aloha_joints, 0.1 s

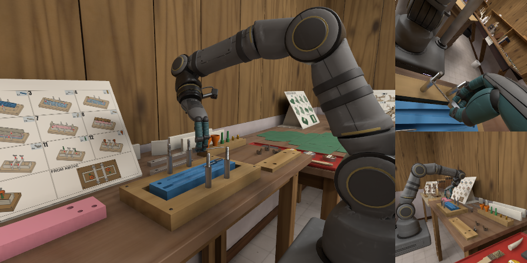R joints -3 17 2 86 25 107 -138, 380 87 106, -3 2 -100, -81 59 4, 6, tips 13 31 104, 20 49 105, 5 49 105. Torso joints 416. Base. Camera 31 473 238, 67 -72 -18, -74 -68 -1
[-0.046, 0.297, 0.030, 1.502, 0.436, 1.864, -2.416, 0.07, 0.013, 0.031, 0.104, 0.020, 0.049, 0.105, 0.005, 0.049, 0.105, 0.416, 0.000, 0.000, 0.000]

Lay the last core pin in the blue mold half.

[-0.207, 0.406, 0.080, 1.405, 0.380, 1.902, -2.530, 0.00, 0.014, 0.041, 0.101, 0.019, 0.045, 0.103, 0.005, 0.045, 0.103, 0.416, 0.000, 0.000, 0.000]
